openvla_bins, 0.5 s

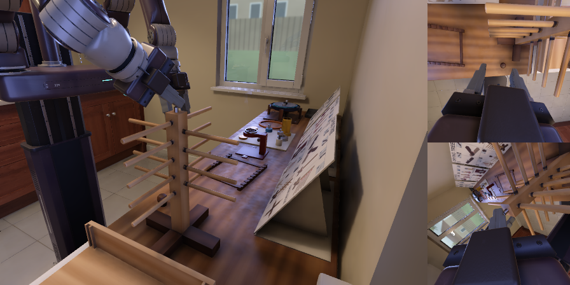R -80 -89 493, 44 32 84, -55 83 -2, 0. L -103 -75 678, 18 97 13, -64 22 -74, 54. Base. Camera 469, 2 -93 -37

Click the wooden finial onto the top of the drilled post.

128 128 128 128 128 128 1 125 216 159 85 177 98 147 128 128 128
